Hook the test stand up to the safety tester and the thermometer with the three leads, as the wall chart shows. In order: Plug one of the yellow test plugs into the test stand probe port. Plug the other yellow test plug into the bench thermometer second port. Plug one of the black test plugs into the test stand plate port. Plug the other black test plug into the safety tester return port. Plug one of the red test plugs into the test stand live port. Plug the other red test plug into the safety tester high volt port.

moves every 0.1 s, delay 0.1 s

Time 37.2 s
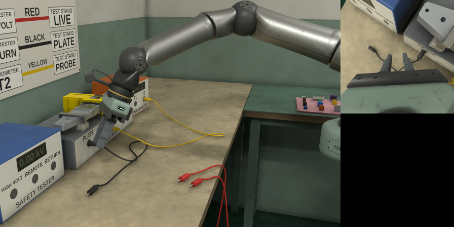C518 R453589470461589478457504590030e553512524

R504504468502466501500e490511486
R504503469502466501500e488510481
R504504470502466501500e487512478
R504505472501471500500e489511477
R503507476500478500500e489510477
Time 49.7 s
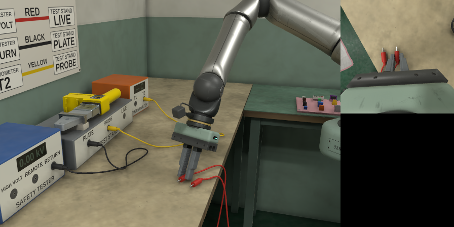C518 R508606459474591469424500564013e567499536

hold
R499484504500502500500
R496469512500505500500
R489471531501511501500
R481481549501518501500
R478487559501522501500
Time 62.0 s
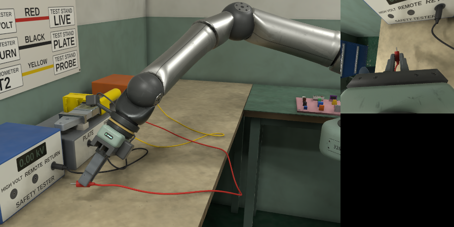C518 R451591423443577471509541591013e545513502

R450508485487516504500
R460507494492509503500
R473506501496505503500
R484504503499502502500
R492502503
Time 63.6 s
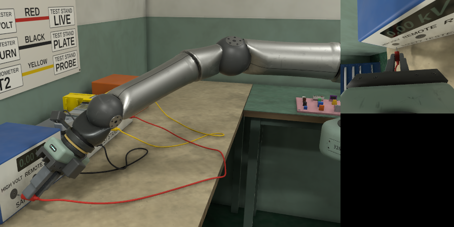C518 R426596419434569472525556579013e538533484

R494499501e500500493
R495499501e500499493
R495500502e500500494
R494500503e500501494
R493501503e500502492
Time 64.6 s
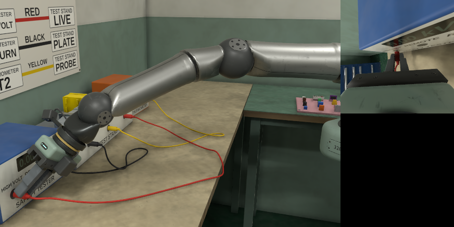C518 R421595420434570471525556579013e538534477

R493500503
hold
hold
R497500501
R502500500
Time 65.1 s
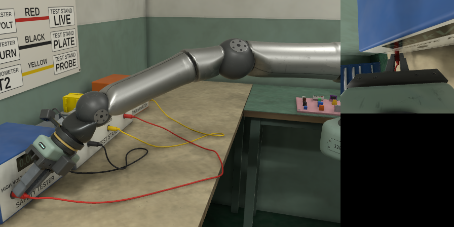C518 R421595420435570471525556579013e538534475

R503500500
hold
hold
R500499500500500500500
hold
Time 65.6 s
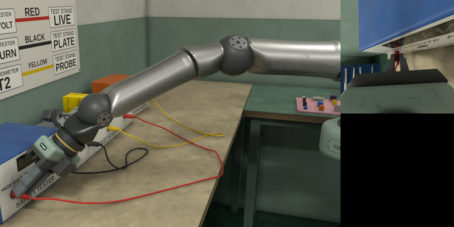C518 R421595420433569472525556579013e538531476

hold
hold
R500500500
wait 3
R500500500500500500517
hold
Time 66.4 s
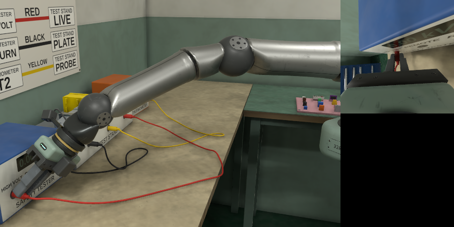C518 R421595420433569472525556579013e539532476

hold
hold
hold
R508492502
R520481505501500499500
R530469504504500498500e508453522
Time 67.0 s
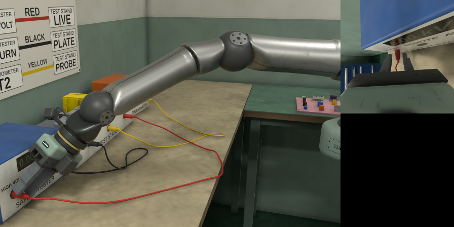C518 R424593420433569472525556579030e539529478

R536462495508500497525e511454516
R538456487511500496500e513457506
R539453484512500496540e512463500
R537456484512500496525e512469496
R533461486511500496527e512472491
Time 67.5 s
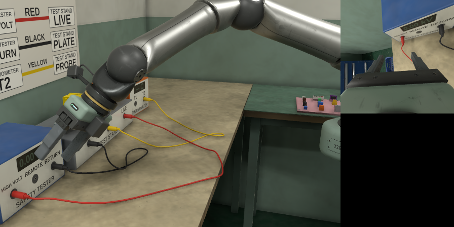C518 R443571416437576484527541587080e545505484

R525470488508500497500
R517481492506500497500
R509490496
hold
hold
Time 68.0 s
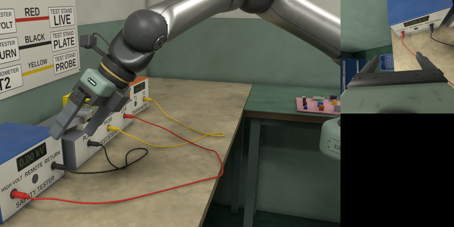C518 R453559412440580493529529591105e549494480

hold
hold
hold
hold
hold
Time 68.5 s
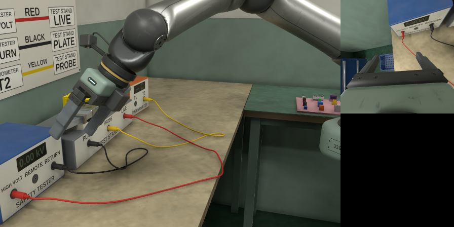C518 R453559412441580493529530591105e549494480

hold
hold
hold
hold
hold
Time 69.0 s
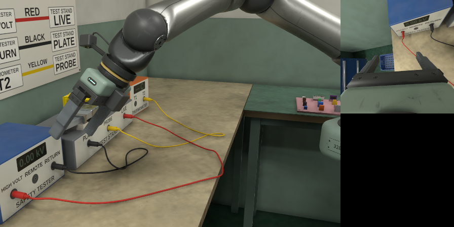C518 R453559412441580493529530591105e549494480

done
